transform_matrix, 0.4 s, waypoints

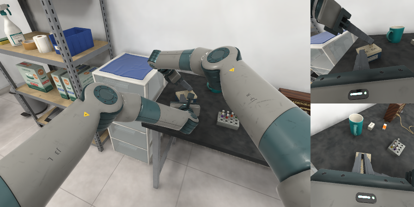R 808 -343 92, 4 -71 -70, -100 -5 0, 9. L 762 -290 70, 93 -28 -25, -28 -96 0, 0. Camera 136 -17 566, 76 -15 -63, -20 -98 0
right matrix: 0.032 -0.999 0.038 0.808 -0.703 -0.050 -0.710 -0.343 0.711 -0.004 -0.704 0.092; gripper: 0.009
left matrix: 0.240 -0.284 0.928 0.762 -0.072 -0.959 -0.275 -0.290 0.968 -0.001 -0.251 0.070; gripper: 0.000

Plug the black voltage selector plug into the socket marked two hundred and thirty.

right matrix: 0.035 -0.999 0.035 0.808 -0.708 -0.050 -0.705 -0.343 0.706 0.000 -0.709 0.084; gripper: 0.000
left matrix: 0.281 -0.294 0.914 0.760 -0.085 -0.956 -0.281 -0.292 0.956 0.001 -0.293 0.053
